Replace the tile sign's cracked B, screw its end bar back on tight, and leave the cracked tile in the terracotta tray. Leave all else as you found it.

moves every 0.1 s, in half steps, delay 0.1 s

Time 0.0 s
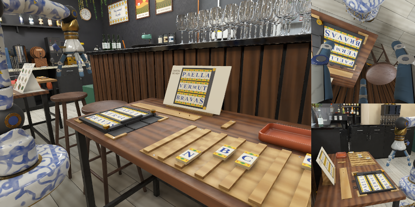C514 R407518476500600501442499581142t500418647i571541647m429541647e378461399

hold
R500494500
R500480500e500482500
R500464500e500464500
R500454500e500454500
R500456500e500456500
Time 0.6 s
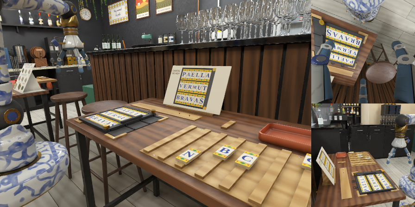C514 R407512476500600501442499581142t500418647i571541647m429541647e378455399

R500464500e500458500
R500478500e500472500
R500492500
hold
hold
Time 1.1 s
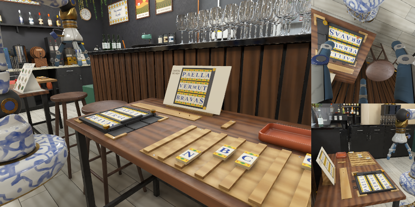C514 R407507476500600501442499581142t500418647i571541647m429541647e378449399

hold
hold
B501497501
B502490502
B504481505
B507471507
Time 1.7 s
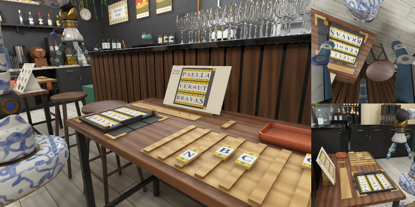C514 R408507474500600501442499581142t500418647i571541647m429541647e379450398

B509462509
B511455511
B512448513
B514442514
B515437515
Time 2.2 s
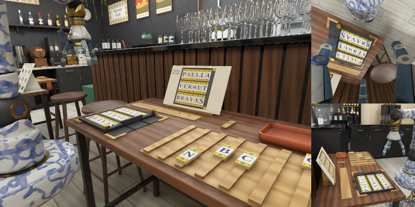C514 R425507459500600501438499578142t500418647i571541647m429541647e400450381

B516433516
B517430517
B517430517
B517430517
B516433516
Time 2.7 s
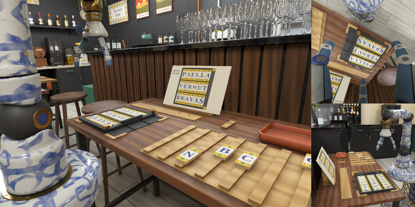C514 R446507440500600501434499575142t500418647i571541647m429541647e422450363

B516436515
B514440514
R500500500 B513445513
B511452511
B510460510
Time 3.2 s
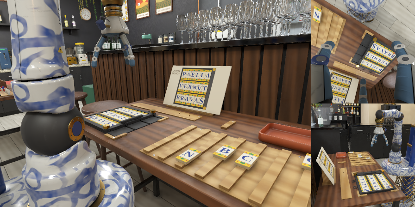C514 R468507423500600501430499571142t500418647i571541647m429541647e449450345

B507469508
B505478505
B503488503
hold
hold
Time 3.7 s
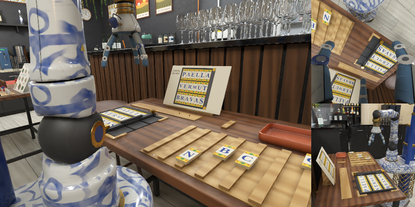C514 R476507417499600501428499570142t500418647i571541647m429541647e461450337

hold
hold
hold
R493510504500516500500t500502500i498499500m502499500
R485524507500534500500t500508500i493496500m507496500
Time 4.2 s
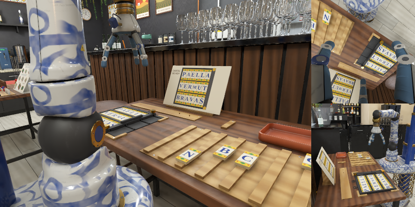C514 R476508418500600501431499573142t500419647i570541647m430541647e461450337

R474540512500556500500t500512500i490494500m510494500
R467550516500572500500t500511500i491495500m509495500
R464556519500580500500t500508500i491495500m509495500
R464558519502584499500t500506500i491495500m509495500
R462560518502586499500t500505500i491495500m509495500
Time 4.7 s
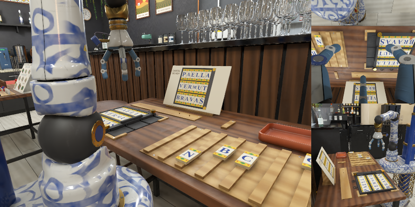C514 R468519421500600500480500598116t500434647i557533647m443533647e461450340

R462560518502586499500t500506500i491495500m509495500
R462560520500586500500t500507500i491495500m509495500
R464560519501586502500t500508500i491494500m509494500
R462560520503588501500t500508500i490494500m510494500
R462558518502586499500t500508500i490494500m510494500
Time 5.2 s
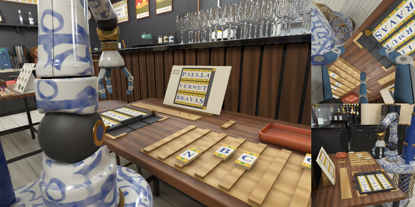C514 R458535426500600499555501583087t500444647i543525647m457525647e461451347

R462558518502586499500t500508500i489494500m511494500
R464558518502584499500t500508500i489494500m511494500
R467552516503580501500t500511499i489494499m511494499
R473544515503570501500t500512499i495497499m505497499
R482538510502544499500t500512500i495497500m505497500
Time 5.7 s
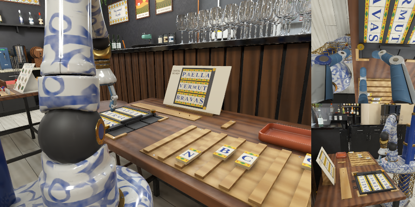C514 R448551431500600500598500517051t500461646i527515647m473515646e460454358

R490532503500518500500t500512500i496498500m504498500
R496518501t500504499i494496498m506496498
Rt500518493i474485487m526485487
Rt500503500i500500501m500500501
Rt500513496i487493494m513493494
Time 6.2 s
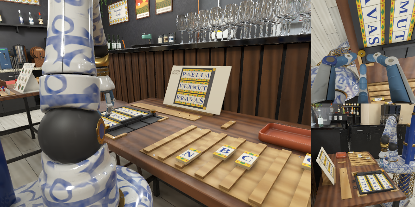C514 R447556432500600500600500509015t500478643i511506641m489506641e459455361

Rt500495503i512507505m488507505
Rt500495503
hold
Rt500497501
Ri502501501m498501501
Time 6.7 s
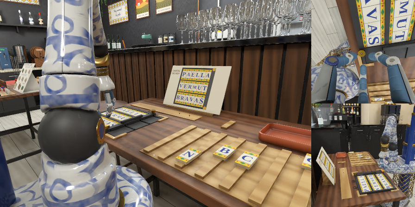C514 R447556432500600500600500510034t500474647i521512646m479512646e459454361

hold
R499502498
R499516496
R498532494
R498542494
R498546492
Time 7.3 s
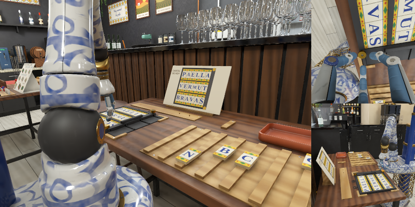C514 R447560431500600500600500510036t500474646i523513647m477513647e459455362

R499540496
R499530498
R500514500
hold
hold
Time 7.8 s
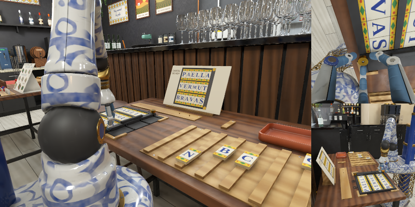C514 R447568431500600500600500510036t500474646i523513647m477513647e459457366

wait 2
Rt500505500i495497500m505497500
hold
Rt500505500i495497500m505497500
Rt500505500i495497500m505497500
Rt500505500i495497500m505497500
Rt500505500i495497500m500500499
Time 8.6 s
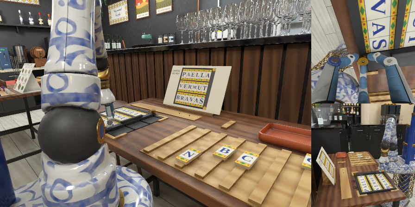C514 R447568431500600500600500510024t500480647i517510647m482510647e459457366

Rt500502499i496498498m504497498
Rt500506497i491495495m510494495
Rt500508496i490494494m513493494
Rm512494495
R500500500500482500500m511494495
R500500500500454500500
R500500500500432500500
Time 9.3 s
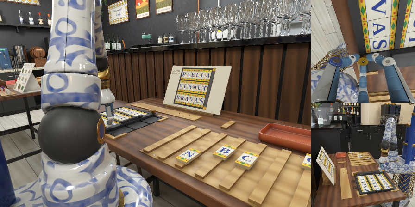C514 R447568431500600500599500514020t500482647i515509647m483509647e459457366

R500500500500424500500
R500500500500422500500t500508496i490493494m513495494
R500500500500424500500t500509495i489492493m515495493
R502500499498424501500t500510495i488491492m516494492
R502500499498424501500i488491493
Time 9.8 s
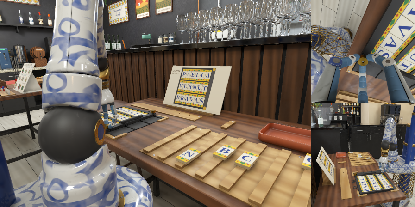C514 R446568430500600500570500572020t500482646i514509646m483508647e461457366

R501500502501440502500m515494493
R500500500501468502500i487492493
hold
Rt500509496i489493494m513496494
Rt500507498i491494496m511497496
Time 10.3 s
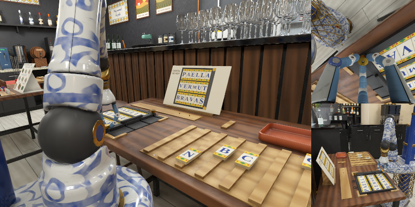C514 R447568430500600500534500594019t500482646i515509646m484508646e463457366

R498498501t500504499i495497498m506498498
R494498500t500500499i499500500m500499500
R489498499t500499500i501500500m499500500
R487498498t500499499i502500499m500500499
R484498503t500498500i503501500m501500499
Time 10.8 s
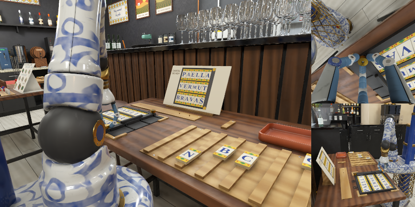C514 R446568430500600500535500594023t500481646i515509647m481510648e463457366

R483500512t500497500i503502500m502500498
R478500515t500495500i506504500m501501498
R473500513500500500500t500495500i505503500m504502497
R470500503m506500497
R467500494m508497497
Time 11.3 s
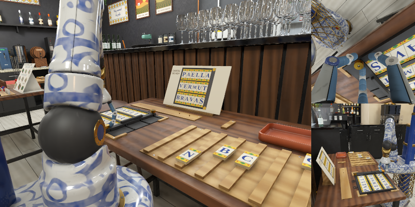C514 R441567433500600500535500594038t500476646i521512646m472516648e462458369

R471500482m508495497
R482500474m506493498
R493500471m504494498
R506500471m501495500
R520500477m497496501
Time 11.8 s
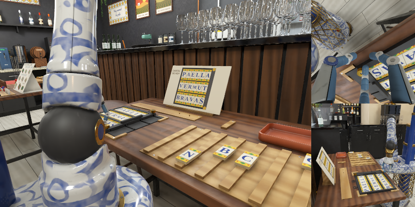C514 R436567428500600500534500594033t500474646i522513646m485516643e460456365

R529500487m494497502
R534502496m490498504
R533502506m486499505
R526502517m485504506
R518502526m485507506
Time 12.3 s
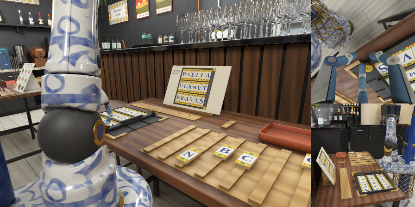C514 R442567426500600500534500594029t500474646i522513646m484504643e461455363

R506502527m491509504
R493500525m496508501
R483500520m503502499
R477500513m507501498
R471500503m508499498
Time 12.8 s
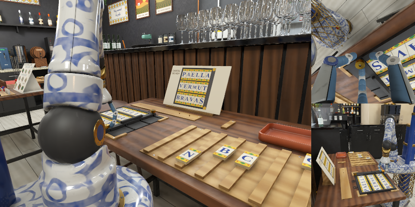C514 R442567432500600500535500594041t500474646i522513646m469514648e462458368

R467498494m510498497
R471500482m510494497
R482500474m509492497
R495498470m506492498
R508500470
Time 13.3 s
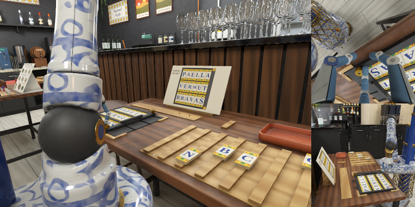C514 R436567430500600500534500594036t500474646i522513646m481518646e460457368

R520502477
R529502487m494497502
R534502496m490498503
R533502506m486500505
R528502516m484505505
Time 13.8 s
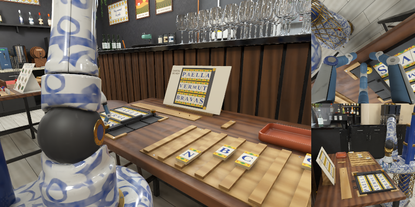C514 R440567426500600500534500594027t500474646i522513646m489506642e461455363

R518502526m484508506
R507500529m488509504
R494500527m494508502
R483500520m503505500
R476500511m506500499
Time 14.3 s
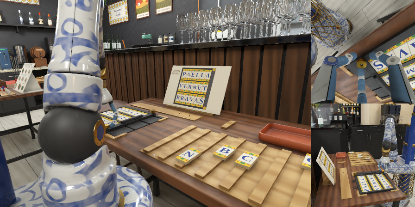C514 R443567431500600500535500594040t500474646i522513646m469511648e462457367

R471498503m508500498
R469498493m510498498
R471500482m511495497
R479500473m509492497
R493498471m507492497
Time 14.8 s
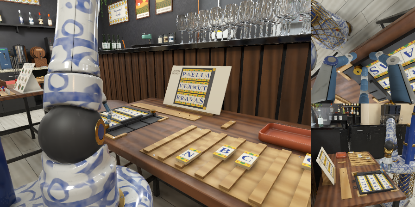C514 R437567432500600500534500594039t500474646i522513646m477520647e460458369

R508500472
R523502478m498495500
R529500487m495497502
R532502496m490498503
R533502506m487501505
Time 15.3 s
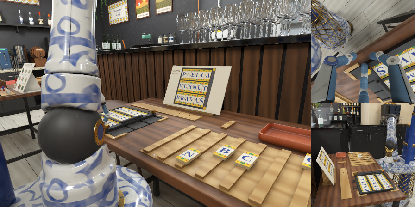C514 R438567426500600500534500594028t500474646i522513646m489509642e460456364

R533502517m486505505
R532502528m486508506
R525500526m490510504
R512500513m498507501
Rm504503499
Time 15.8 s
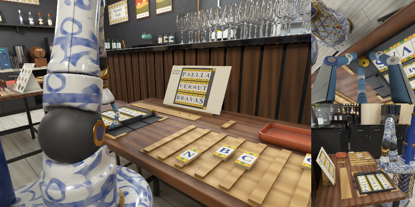C514 R446567430500600500535500594038t500474646i522513646m472511648e463457366

Rm505500498
Rm504499499
R496498499
R487498498
R482498501
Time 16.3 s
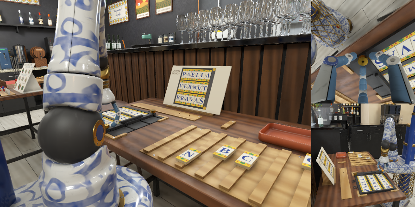C514 R446567430500600500535500594036t500474646i522513646m476513647e463457366

R481500512
R480500517
R475500514m503499499
R470500503m505498498
R466500492m507497498
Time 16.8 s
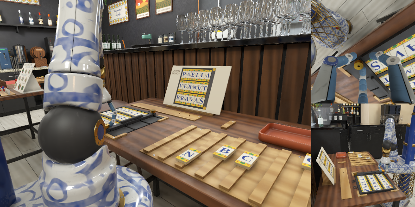C514 R441567433500600500535500594040t500474646i522513646m472516648e462458369

R471500482m507494498
R482498474m506492498
R496498472m504493498
R508500470m501494499
R520502477m497495501
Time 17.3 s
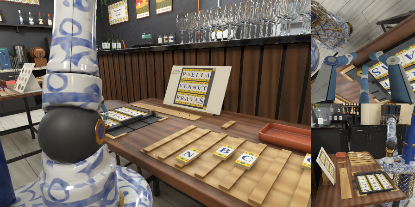C514 R436567428500600500534500594032t500474646i522513646m485515644e460456365

R529502487m494497502
R535502498m490498503
R534502508m489502504
R526502517m488505504
R516500524m488507504
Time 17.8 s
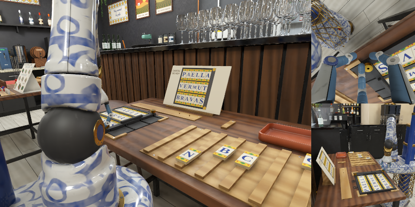C514 R442567426500600500535500594030t500474646i522513646m483504644e461455363

R504500528m492507503
R494500527m497506502
R484500522
R477498513m503503499
R471500503m505502499
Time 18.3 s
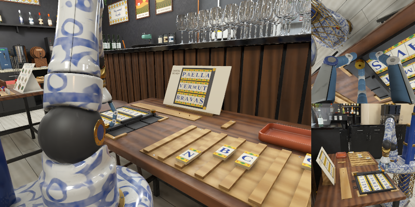C514 R442567432500600500535500594041t500474646i522513646m469513649e462457368

R469500493m509501498
R471500482m512498497
R480498475m512493497
R493498471m510492497
R508500470m506491498
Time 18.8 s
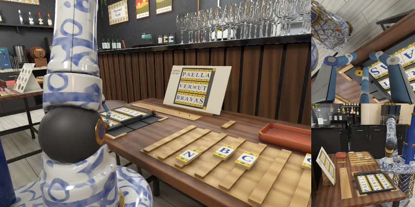C514 R435567430500600500534500594038t500474646i522513646m480521646e459457366

R520502477m501493499
R531502484m496494501
R534502496m492497503
R535502504m487500505
R528502516m483502506
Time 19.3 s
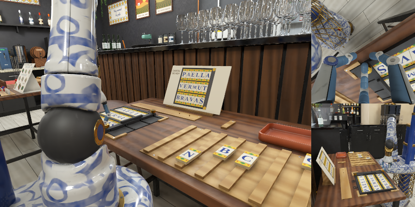C514 R440566426500600500534500594026t500474646i522513646m491506641e461455363

R520502525m481507507
R509502529m479511507
R499502530m483516507
R485504526m491515504
R477500513m502510501
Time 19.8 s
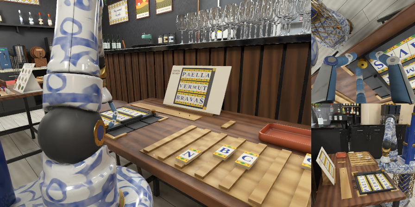C514 R443566431500600500535500594040t500474646i522513646m468508648e462457367

R471498501t500500501m509502499
R470498492m511498498
R472500484m512494497
R480500475m512491497
R495500470m509491497
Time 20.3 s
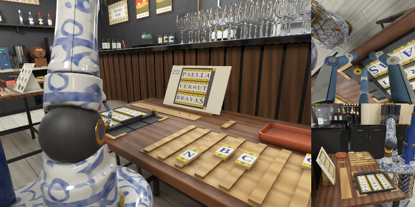C514 R437567432500600500534500594041t500474647i522513646m474521648e460458368

R508500470m505492498
R521500479m499495499
R529500487m495497501
R533500498m493499502
R530500508m491503503
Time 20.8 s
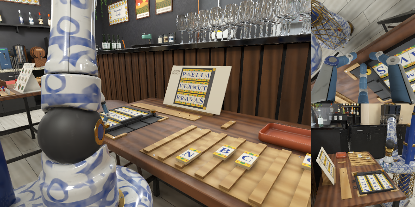C514 R440566426500600500535500594030t500474647i522513646m484506643e461455363

R529502518m492506503
R529500527m493506503
R524500524m496505502
R512500513m500504501
Rm503502500
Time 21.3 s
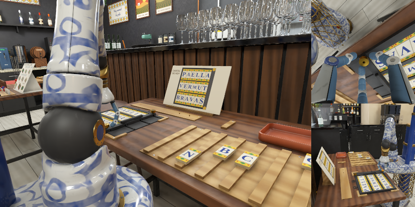C514 R446566430500600500535500594037t500474647i522513646m474511647e463456365

hold
hold
Rt500506499i496498500m506497499
hold
Rt500505500m505497500
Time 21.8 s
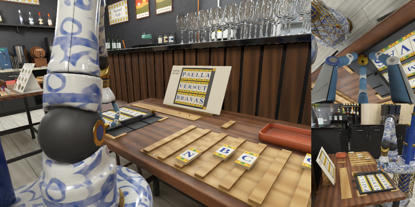C514 R446567431500600500535500594031t500477647i521512646m479512647e463456366

Rt500504500i496498500m504498500
Rt500504500i496498500m504498500
Rt500501500i496498500m503499500
Rt500499500i496498500m501500500
Rt500503499i498498499m504498498
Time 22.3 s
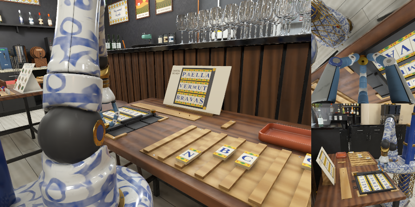C514 R446566431500600500535500594022t500481647i516510647m483510647e463456366

Rt500508497i493496496m509494495
Rt500510496i492495495m511493494
R500498500500476500500
R500498500500432500500
R500498500500400500500i492495496
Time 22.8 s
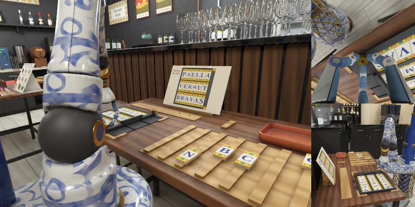C514 R446566431500600500523500597020t500482647i515509646m484509646e463456366

R500496500498390501500t500510495i490494495m511493494
R502496499498390501500t500511495i489493494m513492494
R500498500500388500500t500511495m513491493
R500498500500410500500i489492494
R500498500500454500500
